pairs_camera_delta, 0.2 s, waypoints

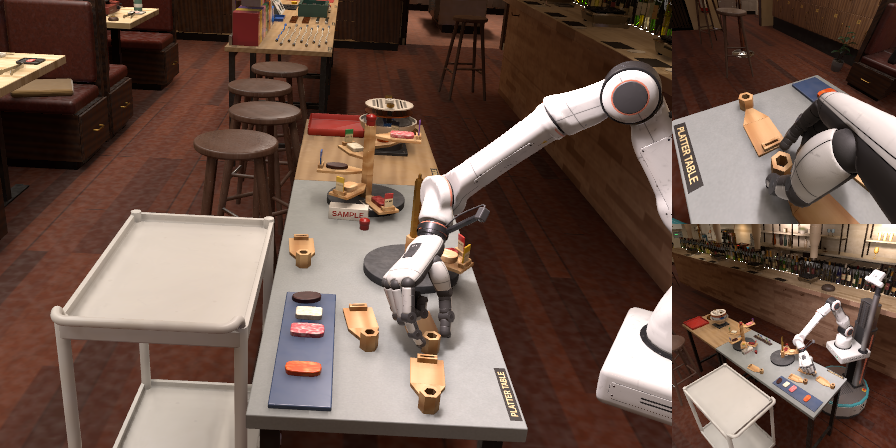R 188 213 1446, 24 97 0, -80 19 -56, 26, tips 21 34 177, 22 100 178, 9 62 105, -14 57 94, -31 56 84. Base. Camera 789, 5 -92 -39

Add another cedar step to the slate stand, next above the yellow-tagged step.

position x=+0 y=+8 z=+3 rotation rx=+0.1 ry=+0.0 rz=+0.3 grip=-7 thumb thumb_x=+0 thumb_y=+5 thumb_z=+0 index index_x=+0 index_y=-5 index_z=+0 middle middle_x=+0 middle_y=+0 middle_z=+1 ring ring_x=+0 ring_y=+0 ring_z=+0 little little_x=+0 little_y=+0 little_z=+0 | base forward=+0 left=+0 turn_left=+0.0
